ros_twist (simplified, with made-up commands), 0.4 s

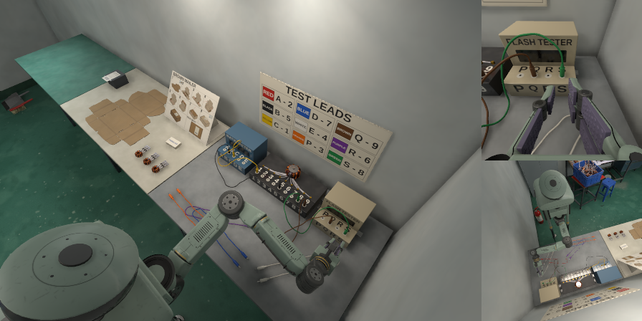R 780 -361 103, 88 1 -47, 1 -100 0, 22. Base. Camera 262 -396 1122, 44 46 -77, 69 -73 -4

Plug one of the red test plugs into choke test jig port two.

twist: {linear: {x: -0.067, y: -0.001, z: 0.018}, angular: {x: -0.01, y: 1.52, z: 0.00}}
gripper: {position: 0.036}
cmd_vel: {linear: {x: 0.000, y: 0.000}, angular: {z: 0.000}}
